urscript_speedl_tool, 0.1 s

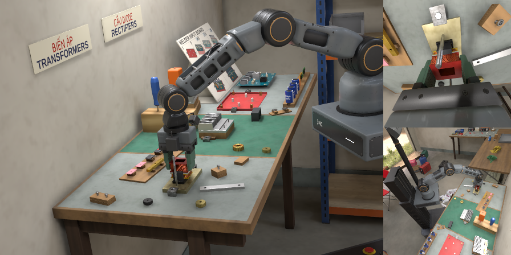R -93 587 1362, 0 100 0, 95 0 -32, 52. Base. Camera 644, -4 33 94, 99 10 0

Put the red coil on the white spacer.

speedl(in_tool([0.000, -0.001, -0.003, 0.00, 0.00, 0.00]), a=5)
rq_move(74)
set_base([0.000, 0.000, 0.00])
